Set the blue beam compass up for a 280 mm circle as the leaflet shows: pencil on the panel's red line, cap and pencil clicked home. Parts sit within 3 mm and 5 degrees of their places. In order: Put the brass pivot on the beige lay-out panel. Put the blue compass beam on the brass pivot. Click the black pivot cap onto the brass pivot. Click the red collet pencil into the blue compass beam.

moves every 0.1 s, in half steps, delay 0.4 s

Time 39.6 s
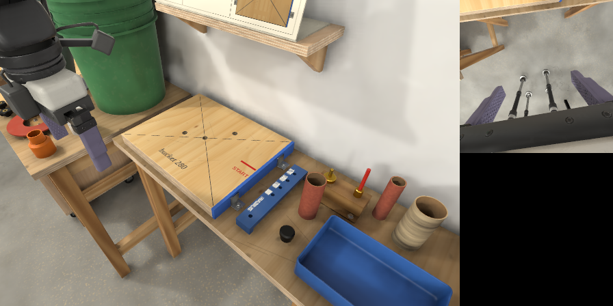C542 R445568326500600499579499438110e370535371

hold
B500498500
B500492500
B500484500
B499476500
B499470500
B499465500
B499461500
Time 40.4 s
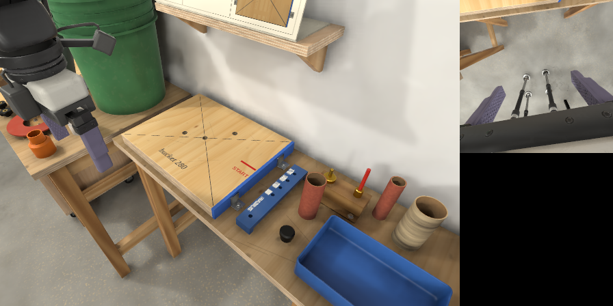C542 R446568325500600499579499438110e371535370

B499459500
B499459500
B499460500
B499463500
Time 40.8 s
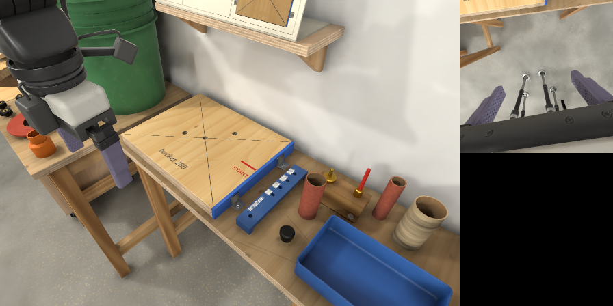C542 R456568317500600499579499438110e380535363

B499468499
B500474499
B500481500
B500489501
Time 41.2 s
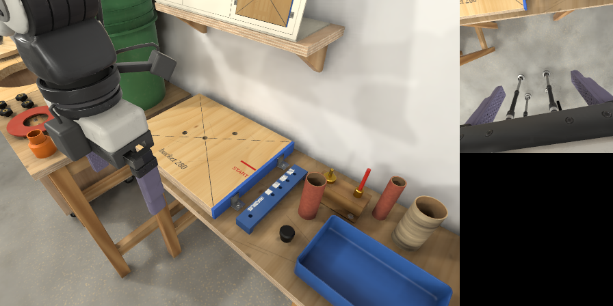C542 R469568306500600499579499438110e393535352

hold
hold
hold
hold
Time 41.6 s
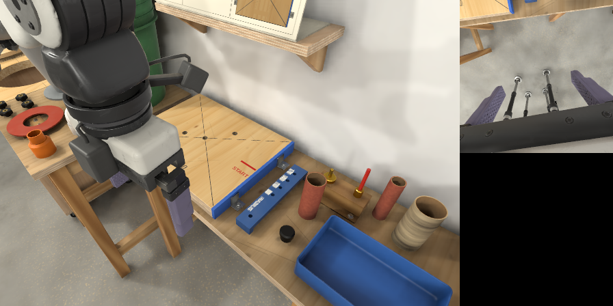C542 R477568299500600500579500438110e402535345

hold
R515506511504500498460
R533514523508500494460
R556524537516500487460
R573530550523500482460
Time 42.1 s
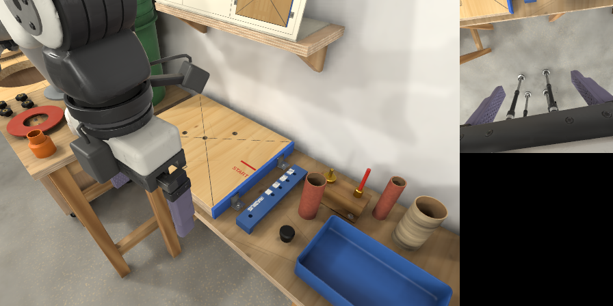C542 R477568299500600499579499438110e402535344

R591534564525500481460
R605538571523500482471
R611540575517500484500
R608540574511500489500
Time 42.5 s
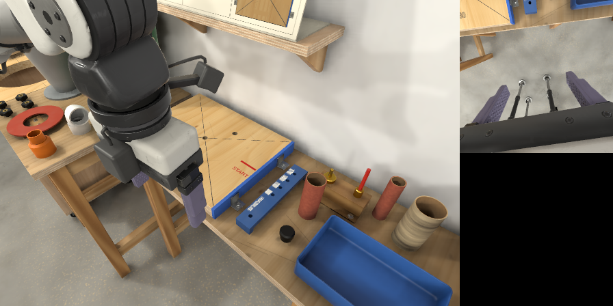C542 R483571303504600505579500438088e405535344

R608540574508500492500
R608542573507500495500
R608542573
R606542573503500497500
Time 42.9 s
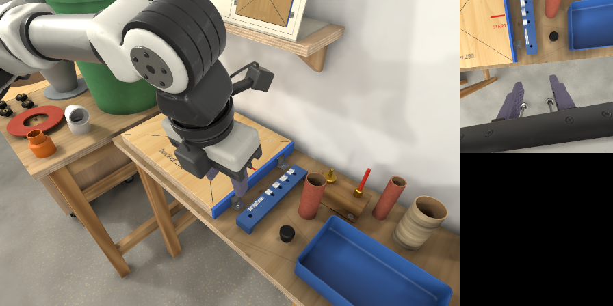C542 R503578317515597520579500439044e414537344

R606544573503500497500
R605546571
R604548568
R596550564503500497500
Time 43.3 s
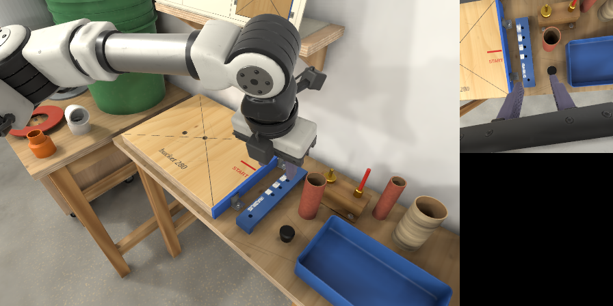C542 R525587332518595524579500439044e428542343

R580548553
R562542541
R538536525
R519530514
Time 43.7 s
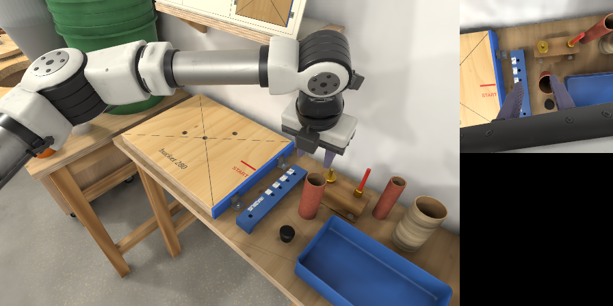C542 R545596347519595525579501439044e445550339

R506518504
R503506501
hold
hold
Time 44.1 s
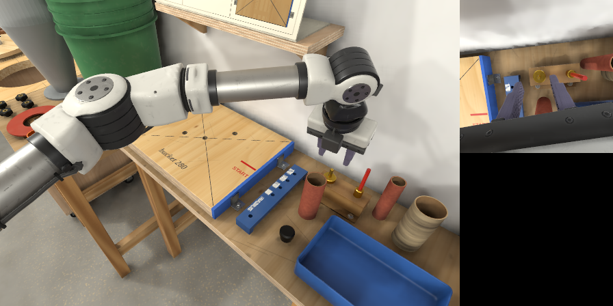C542 R558605355519595526579500439044e457556333

R500514500497502499482
R500530500497502499480
R498542501
R499542498
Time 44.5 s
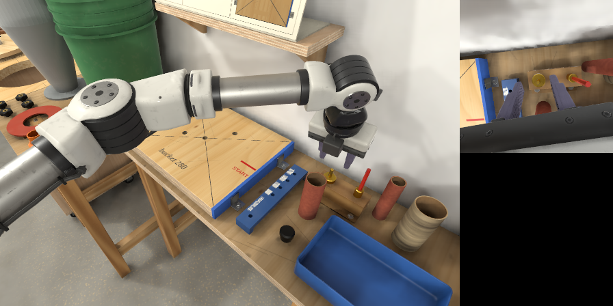C542 R559607356520594526579500439044e458557332

R499538498
R500530500
R500518500
R500506500
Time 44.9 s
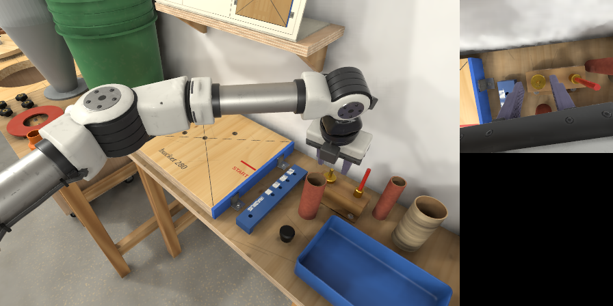C542 R559613356520595525578499438036e457560333

hold
hold
hold
R500500500500500500476
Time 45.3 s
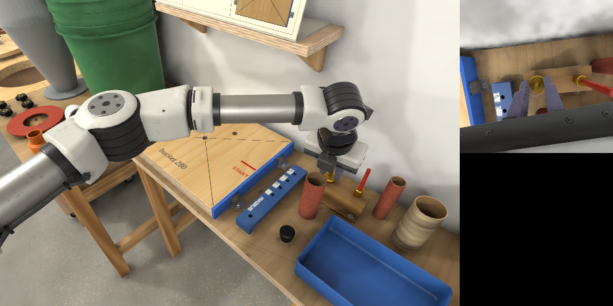C542 R559619356521595525578499438024e457563334

hold
hold
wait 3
R500496500
R500480500
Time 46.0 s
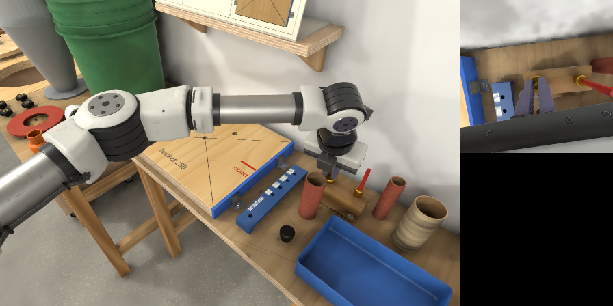C542 R559619356521595525578499438008e457563334

R500464500
R494460500
R484468502
R461478505
R435484510
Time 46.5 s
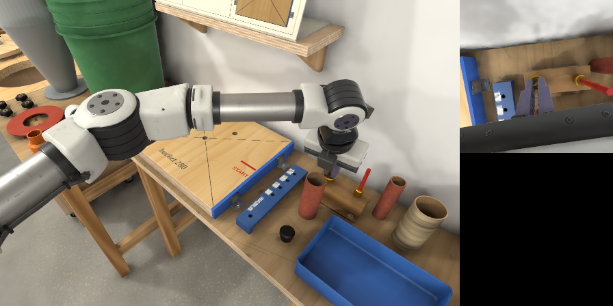C542 R559616356521595525578499438007e457562334

R404488518
R382490529501500502500
R373492544e379496548
R373492559e380502539
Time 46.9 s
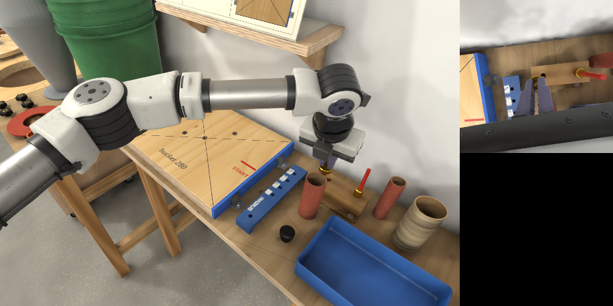C542 R554610357521595525578499438007e453558336

R380496577e386500527
R390492591e395500517
R392490594e405502511
R393488592
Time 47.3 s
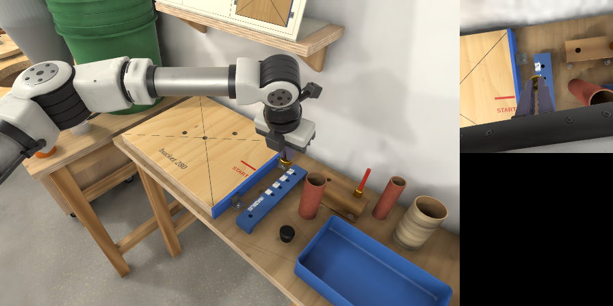C542 R531608363521594526578500438007e431556346

R390490586
R393496581
R408512570501498502500
R430526555
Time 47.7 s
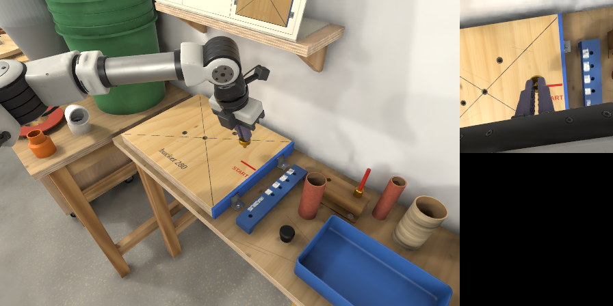C542 R508607381520595525578500438007e409556350

R459534532
R481530517
R495518504
hold
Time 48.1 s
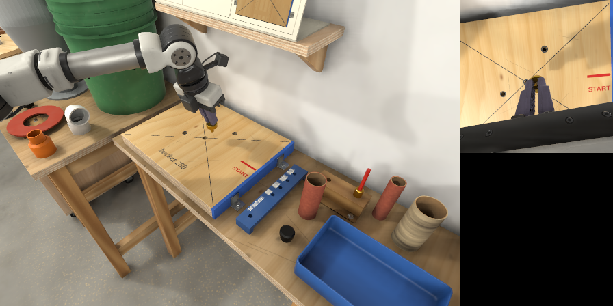C542 R487607397520595525579500438007e392557350

R500500500
hold
hold
R500504500
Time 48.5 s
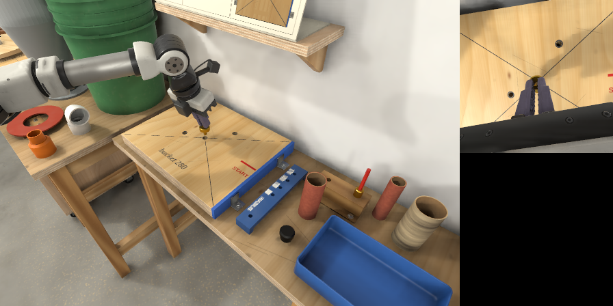C542 R484613400519595526579501438007e389560350

R497508499
R497512499
R498512501
R500512500
R500510500
R500510500
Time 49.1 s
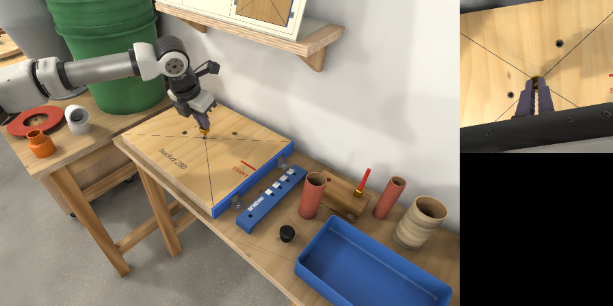C542 R483613400519595526579501438007e389561350

R498512501
R500514500
R500512500
R500510500
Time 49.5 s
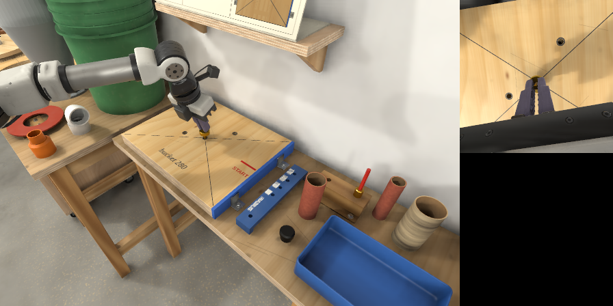C542 R483616400519595526579501438007e388562350

R500512500
hold
hold
hold
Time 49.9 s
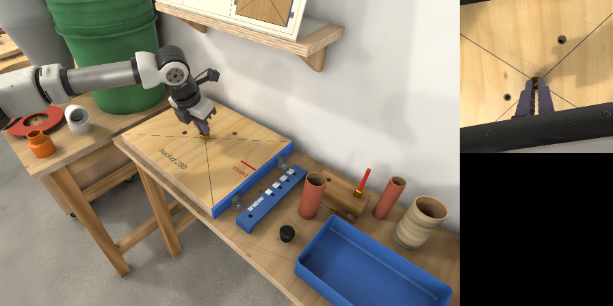C542 R483618400519595526579501438007e388563350

hold
R500502500500500500517
hold
hold
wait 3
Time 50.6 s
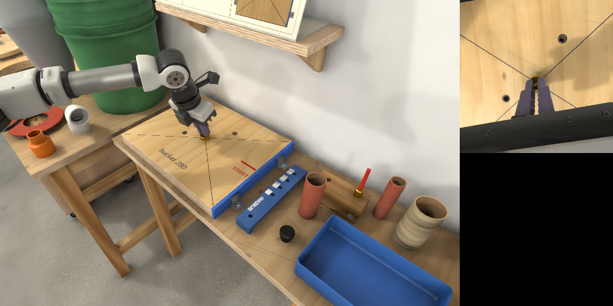C542 R483620400519595526579501438007e388564350

R500498500
R500484500
R502466499500500500504
R507454491
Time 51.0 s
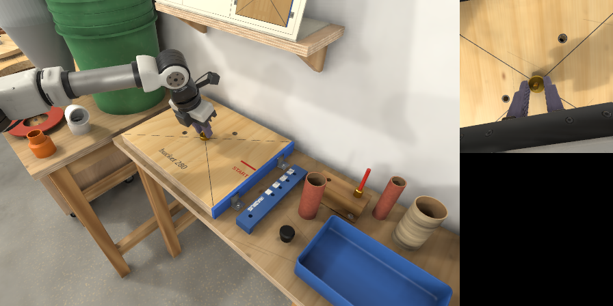C542 R483620400519595526579501438024e388564350

R518454475501502497512
R535460449505502496500
R551468425507502495519
R572480406510504492500
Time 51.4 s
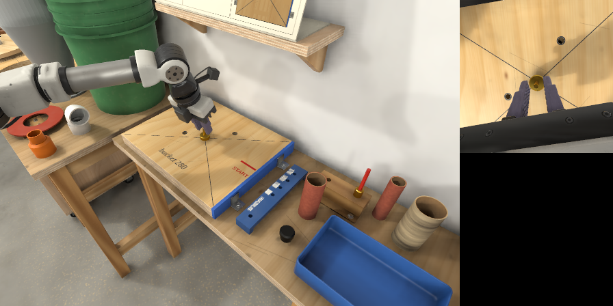C542 R483616400519595526579501438024e388562350

R586496398513506488505e536498504
R592508397514508486500
R595514398515506485500
R593516399515506485500
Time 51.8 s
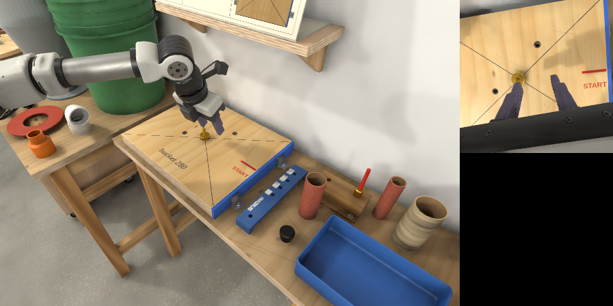C542 R491608388522593529578500437047e390557350

R589516401514506486500
R576524417511508489500e569516500
R560534434506508493500
R538540461503506497500
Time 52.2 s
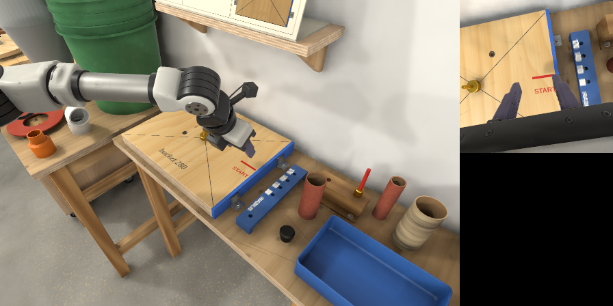C542 R510610367533587537575500434052e399557351

R520534481
R506520493500502500500
R501508497
hold
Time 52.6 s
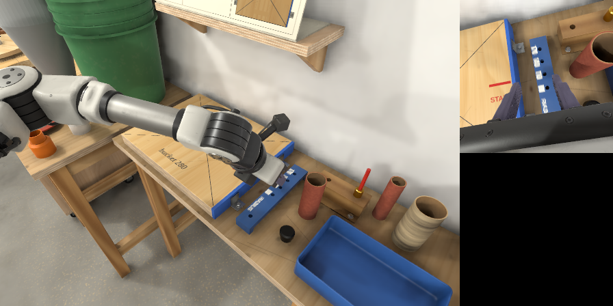C542 R525615351540582541572500430052e413559350

hold
hold
hold
R499514498
R499530498
